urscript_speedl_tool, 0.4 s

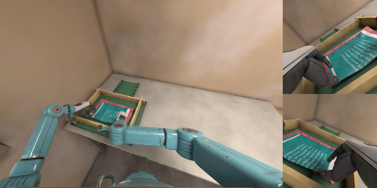R -147 558 299, -35 91 21, 29 -11 95, 16, tips 15 25 124, 15 69 125, 7 43 74. L -335 557 357, 22 97 4, -29 11 -95, 16, tips 15 -25 124, 15 -69 125, 6 -43 74. Base. Head 0 46. Camera 610, 0 72 70, 100 0 0

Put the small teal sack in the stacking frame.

speedl(in_tool([0.015, 0.078, -0.143, 0.01, -0.01, 0.00]), a=5) # right
rq_move(214) # right
set_thumb([0.000, 0.000, 0.000]) # right
set_index([0.000, 0.000, 0.000]) # right
set_middle([0.000, 0.000, 0.000]) # right
speedl(in_tool([-0.012, -0.078, -0.143, -0.02, -0.06, 0.00]), a=5) # left
rq_move(213) # left
set_thumb([0.000, 0.000, 0.000]) # left
set_index([0.000, 0.000, 0.000]) # left
set_middle([0.000, 0.000, 0.000]) # left
set_base([0.000, 0.000, 0.000])
set_head([0.00, 0.00])
